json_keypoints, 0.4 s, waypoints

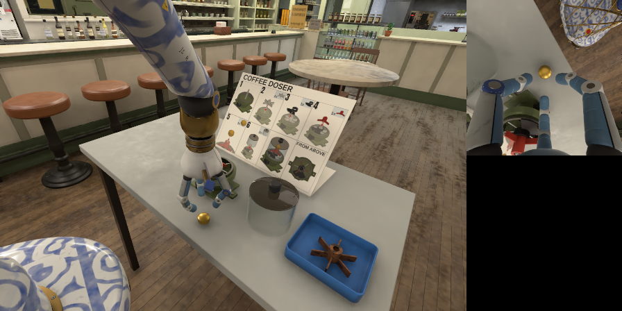R 432 75 895, 1 0 -100, -60 80 -1, 44, tips 0 -30 146, 26 15 147, -26 15 146. Base. Camera 220 -279 1280, 55 65 -53, 78 -62 4
{"arm": {"points": [431.1, 75.3, 1015.0, 451.4, 49.3, 895.2, 412.9, 100.5, 894.7], "thumb": [0.0, -30.3, 146.4], "index": [25.7, 15.0, 146.8], "middle": [-25.8, 15.2, 146.3]}, "base": [0.0, 0.0, 0.000]}

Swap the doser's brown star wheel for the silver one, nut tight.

{"arm": {"points": [430.2, 74.7, 1002.1, 450.3, 49.0, 882.4, 412.6, 99.5, 881.8], "thumb": [0.0, -28.8, 146.4], "index": [25.0, 14.4, 146.7], "middle": [-25.1, 14.5, 146.2]}, "base": [0.1, 0.1, 0.000]}
